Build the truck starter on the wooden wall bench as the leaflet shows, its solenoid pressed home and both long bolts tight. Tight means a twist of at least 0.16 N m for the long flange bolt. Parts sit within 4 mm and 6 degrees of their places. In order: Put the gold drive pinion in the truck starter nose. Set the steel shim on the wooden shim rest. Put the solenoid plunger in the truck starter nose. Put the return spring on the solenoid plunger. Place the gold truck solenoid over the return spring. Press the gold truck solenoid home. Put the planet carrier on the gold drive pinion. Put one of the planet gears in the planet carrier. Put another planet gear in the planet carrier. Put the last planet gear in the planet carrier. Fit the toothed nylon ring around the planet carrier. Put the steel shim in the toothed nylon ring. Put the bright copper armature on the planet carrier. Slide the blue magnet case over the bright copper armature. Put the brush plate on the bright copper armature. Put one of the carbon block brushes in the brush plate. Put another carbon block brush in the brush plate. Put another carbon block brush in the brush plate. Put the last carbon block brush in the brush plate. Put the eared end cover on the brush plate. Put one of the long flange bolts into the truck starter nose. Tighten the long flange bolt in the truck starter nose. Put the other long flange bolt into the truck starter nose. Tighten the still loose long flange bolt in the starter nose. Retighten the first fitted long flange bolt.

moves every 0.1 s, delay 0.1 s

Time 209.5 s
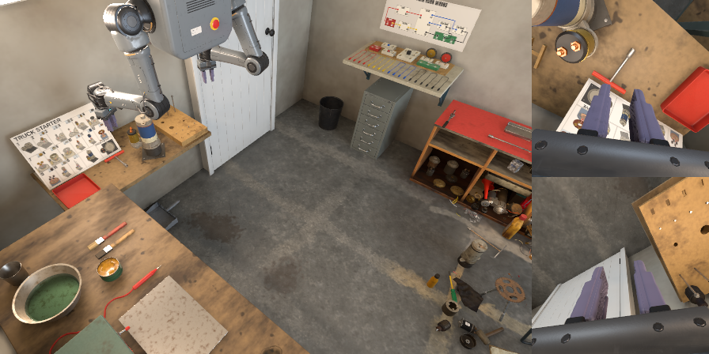C545 R421738679500600500413500451034e492683626 L303755584500600501480501402026e384691545

L462511472500483501500
L462511473500483500500
L462511472500483500500
L461511472500483501500
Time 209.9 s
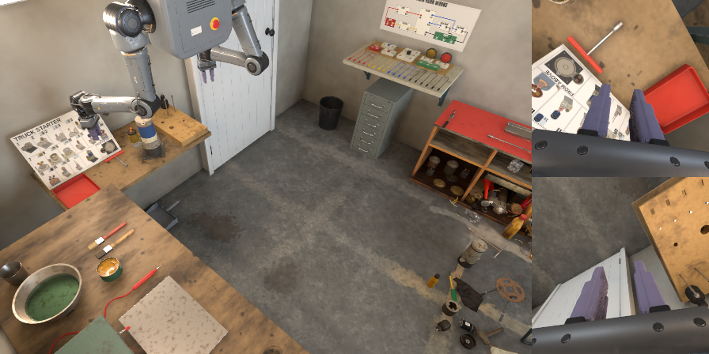C545 R421738679500600500413500451034e492683626 L287760572499600501506501400026e373691548

L462510472500483501500e467496497
L464511474500483501500e466495496
L473514479500487500500
L484517487500492500500
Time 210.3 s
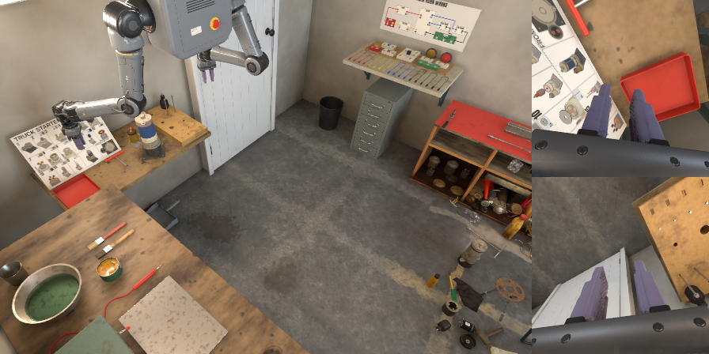C545 R421738679500600500413500451034e492683626 L271766560499600501530502405026e359689547

L493512495
hold
L500500500
hold
hold
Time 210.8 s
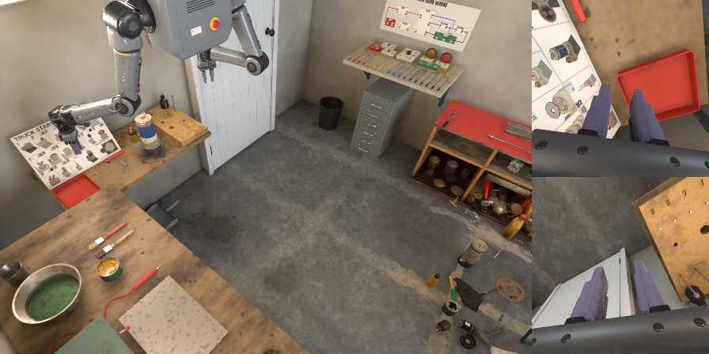C545 R421738679500600500413500451034e492683626 L270769559498600501532502405026e356689546

B501496500
B502490500
B503482500
B504475500
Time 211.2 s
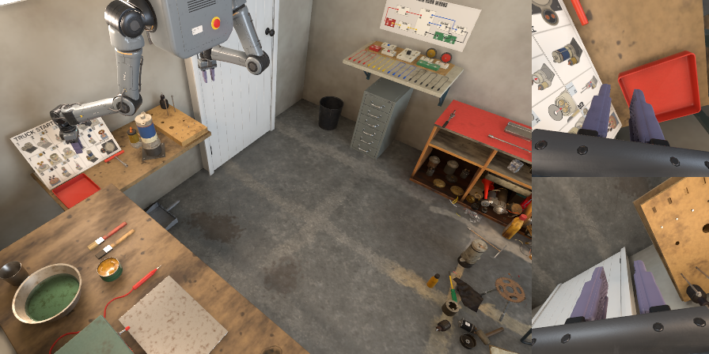C545 R423738682500600500413500451034e494683630 L272769562498600501532502405026e358689550

B505469500
B507463500
B508457500
B508452499
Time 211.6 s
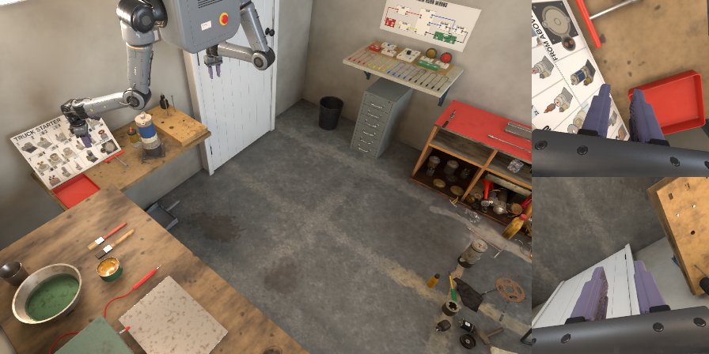C545 R431738697500600500413500451034e502683644 L280769577498600501532502405026e367689564

B509447499
B510442500
B511439500
B512436500
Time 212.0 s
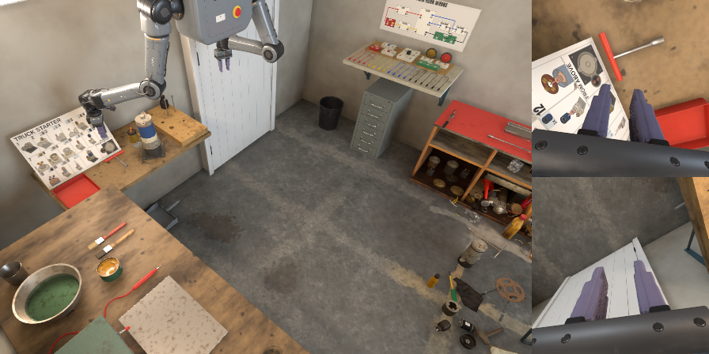C545 R444738719500600500413500451034e515683666 L293769599498600501532502405026e380689586

B512433500
B512431500
B512431499
B512431499
